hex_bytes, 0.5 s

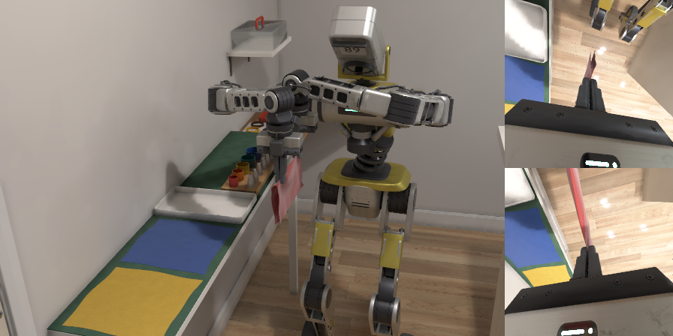R 46 634 1373, -1 100 -4, 96 0 -27, 2. L 101 634 1538, 0 100 0, 96 0 -28, 2. Base. Camera 856, -2 40 92, 100 4 0

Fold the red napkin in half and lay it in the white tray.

800800800800800800F6D800800800800800800F6CF20819854
